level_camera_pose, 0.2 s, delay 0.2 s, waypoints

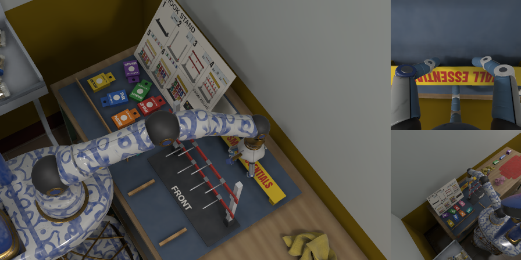R 259 1632 781, 0 100 0, -9 0 100, 72, tips 0 -43 147, 38 22 147, -38 22 147. Base. Camera 1674, 4 87 48, 100 -5 0
R565908445500600500491500600072t500500500i500500500m500500500 B500500500

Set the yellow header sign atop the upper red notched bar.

R565908445501600501492499600050t500507500i492496500m507496499 B501499500
